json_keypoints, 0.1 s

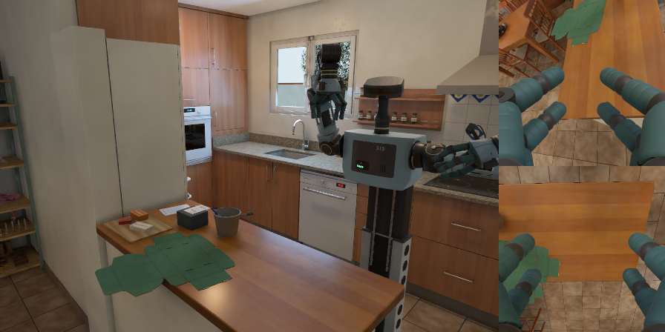R 408 -45 1520, 0 0 -100, 0 100 0, 80, tips 19 -48 131, 19 48 131, -19 48 131, -19 -48 131. L 458 371 1401, 39 -79 -47, -83 -8 -54, 30, tips 19 23 131, 19 -23 131, -19 -23 131, -19 23 131. Base. Camera 1491 661 1627, -67 -70 -23, -72 69 -1
{"right": {"points": [407.9, -45.1, 1640.1, 407.8, -95.4, 1520.2, 407.7, 4.6, 1520.0], "thumb": [18.6, -48.3, 131.2], "index": [18.6, 47.9, 130.9], "middle": [-18.6, 47.9, 130.9], "ring": [-18.6, -47.9, 130.9]}, "left": {"points": [411.9, 466.6, 1457.4, 437.5, 369.2, 1387.7, 479.0, 373.4, 1414.7], "thumb": [18.6, 23.0, 131.0], "index": [18.6, -22.9, 131.2], "middle": [-18.6, -23.0, 131.3], "ring": [-18.6, 22.9, 131.2]}, "base": [0.0, 0.0, 0.000]}

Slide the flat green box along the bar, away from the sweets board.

{"right": {"points": [408.2, -46.0, 1640.0, 408.1, -96.2, 1520.0, 408.1, 4.2, 1520.0], "thumb": [18.6, -48.5, 131.2], "index": [18.6, 48.0, 130.9], "middle": [-18.6, 48.0, 130.9], "ring": [-18.6, -48.0, 130.9]}, "left": {"points": [491.1, 380.0, 1372.0, 504.0, 300.6, 1279.4, 538.7, 284.6, 1311.5], "thumb": [18.6, 23.2, 131.1], "index": [18.6, -23.2, 131.3], "middle": [-18.6, -23.2, 131.3], "ring": [-18.6, 23.2, 131.3]}, "base": [-0.1, 0.0, 0.000]}
